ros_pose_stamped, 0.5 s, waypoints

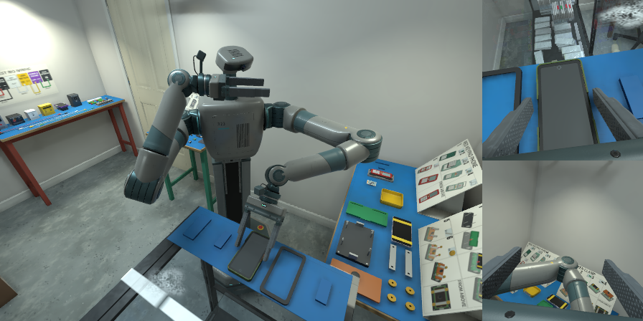R 372 69 481, 12 99 -7, 99 -12 4, 128. L 635 -20 30, 51 -43 -74, -65 -76 0, 94. Base. Camera 1091 -116 688, -83 12 -55, 16 99 -2
right_pose: {position: {x: 0.3717, y: 0.0694, z: 0.4814}, orientation: {x: -0.539, y: -0.495, z: -0.520, w: 0.440}}
right_gripper: {position: 0.1280}
left_pose: {position: {x: 0.6352, y: -0.0199, z: 0.0295}, orientation: {x: 0.876, y: -0.324, z: 0.336, w: 0.124}}
left_gripper: {position: 0.0938}
base: {forward: 0.0000, left: 0.0000, turn_left: 0.000}

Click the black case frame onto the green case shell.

right_pose: {position: {x: 0.3717, y: 0.0689, z: 0.4814}, orientation: {x: -0.539, y: -0.495, z: -0.520, w: 0.440}}
left_pose: {position: {x: 0.6540, y: 0.0246, z: 0.0587}, orientation: {x: 0.874, y: -0.324, z: 0.341, w: 0.123}}
left_gripper: {position: 0.1028}
base: {forward: -0.0001, left: -0.0001, turn_left: 0.000}
